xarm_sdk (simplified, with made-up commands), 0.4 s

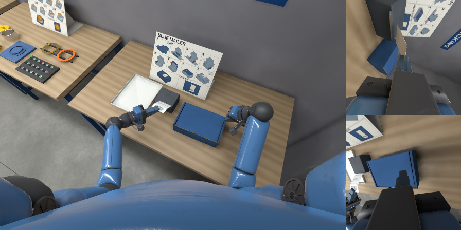R 451 -284 177, 37 18 -91, -44 -83 -34, 0. L 532 70 149, 48 -84 -25, 24 -14 96, 0. Base. Head -2 61. Camera 95 -1 876, 48 -2 -88, -3 -100 0
right.set_servo_cartesian([451.4, -284.4, 176.6, -159.7, -13.2, -32.5])
right.set_gripper_position(0)
left.set_servo_cartesian([532.0, 69.9, 148.8, 104.4, 7.7, 32.0])
left.set_gripper_position(3)
base.move(0.0, 0.0, 0.0)
head.move(-1.9, 61.2)

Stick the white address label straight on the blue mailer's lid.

right.set_servo_cartesian([451.6, -284.9, 176.3, -159.6, -13.2, -32.5])
right.set_gripper_position(3)
left.set_servo_cartesian([528.2, -32.3, 164.1, 104.9, 8.2, 33.1])
left.set_gripper_position(2)
base.move(0.1, -0.1, 0.0)
head.move(-2.0, 61.2)
